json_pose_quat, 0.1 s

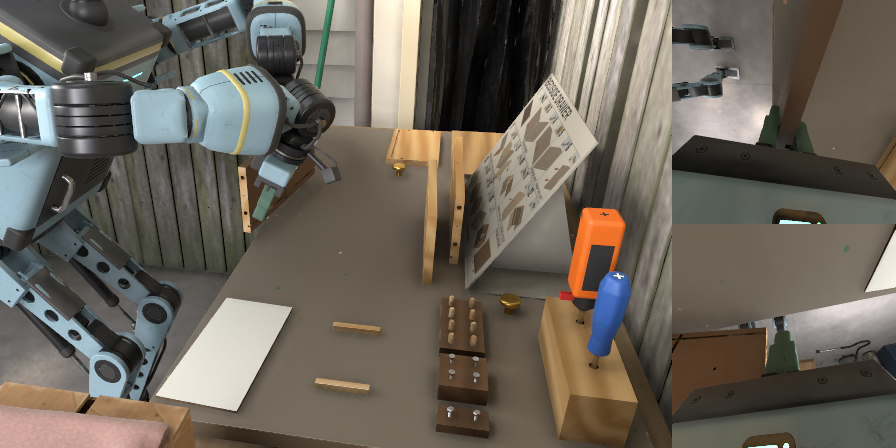R 511 -187 113, -42 1 -91, 1 -100 -2, 0. L 497 6 134, 0 0 -100, 98 -18 0, 15. Base. Camera 804 -1036 551, -16 87 -46, 98 18 0
{"right": {"position": [0.511, -0.187, 0.113], "rotation": [0.008, -0.977, -0.007, 0.214], "gripper": 0.000}, "left": {"position": [0.497, 0.006, 0.134], "rotation": [0.001, -0.767, -0.641, 0.000], "gripper": 0.015}, "base": [0.000, 0.000, 0.000]}

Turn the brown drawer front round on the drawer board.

{"left": {"position": [0.508, 0.010, 0.136], "rotation": [0.001, -0.805, -0.593, 0.000], "gripper": 0.001}}
